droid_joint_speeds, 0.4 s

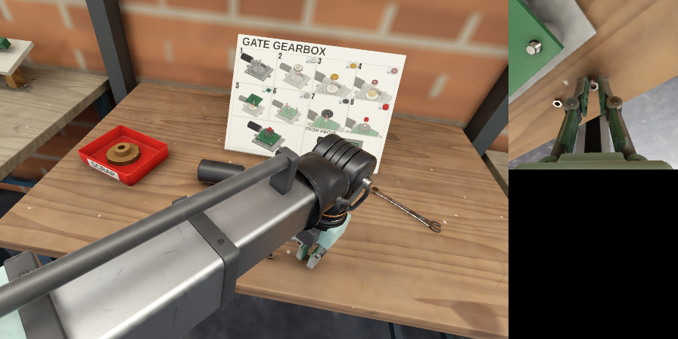R joints 8 85 96 96 0 -85 -4, 693 -87 29, 0 0 -100, -7 -100 0, 12. Torso joints 682. Base. Camera 384 -172 512, 59 44 -68, 64 -76 6

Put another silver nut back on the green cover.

[-0.03, 0.13, 0.009, 0.009, 0.00, -0.12, -1.96, 1.00, 0.000, 0.000, 0.000, 0.000]
